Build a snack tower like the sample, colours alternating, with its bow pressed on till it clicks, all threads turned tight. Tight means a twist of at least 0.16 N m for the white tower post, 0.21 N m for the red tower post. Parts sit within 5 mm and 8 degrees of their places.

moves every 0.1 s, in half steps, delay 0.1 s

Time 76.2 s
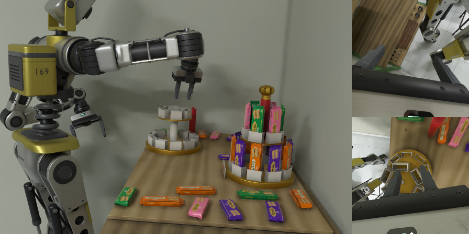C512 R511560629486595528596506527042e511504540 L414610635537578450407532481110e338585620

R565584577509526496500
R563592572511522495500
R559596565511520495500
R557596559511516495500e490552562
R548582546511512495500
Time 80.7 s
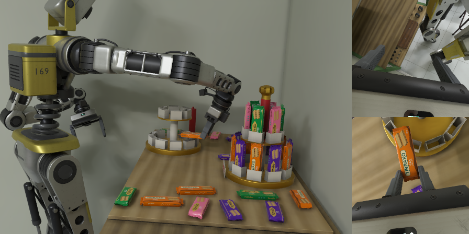C512 R530588585462592512529499596035e509520524 L414609635537578450407532481110e338585620

R472540422500452504500
R484542452499470503500
R495536480499488503500
R498522496
hold
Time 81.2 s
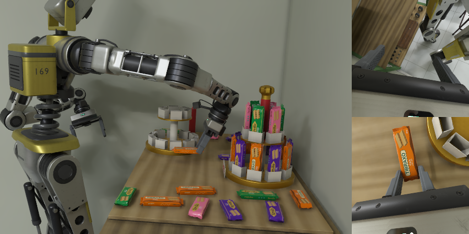C512 R525597571457590500500500600035e506523518 L414610635537578450407532481110e338585620

R500502500499500498500
hold
hold
R501512502
R501526502
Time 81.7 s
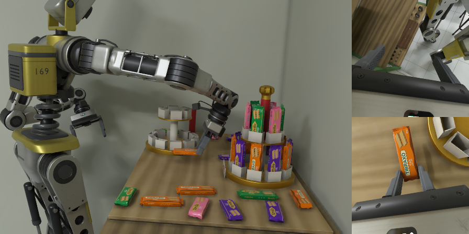C512 R525598571458591500500500600035e506523518 L414610635537578450407532481110e338585620

R500534500
R500530500
R500518500
hold
hold
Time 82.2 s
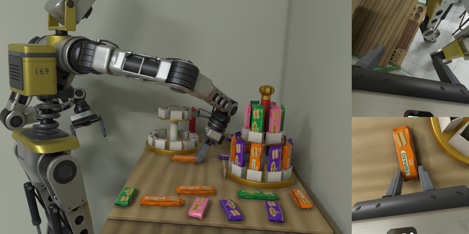C512 R525605571458591500500500600035e507526520 L414610635537578450407532481110e338585620

R500500500
R500500500500500500527
hold
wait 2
R500496500
R500482500
